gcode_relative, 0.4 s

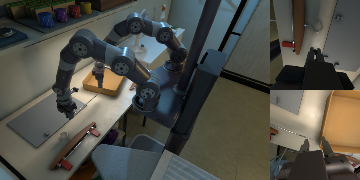R 442 84 960, 1 0 -100, 57 -82 0, 44. L 424 376 926, 0 1 -100, 100 -1 0, 12. Base. Camera -137 708 1678, 33 -66 -67, -85 -51 8

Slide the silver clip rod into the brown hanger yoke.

T1 G91 G1 X0.8 Y1.0 Z-0.7
T2 G91 G1 X0.1 Y0.5 Z-0.9 A0.0 B0.0 C0.0 S0.2
M100 (base) -21.1 -33.4 0.1
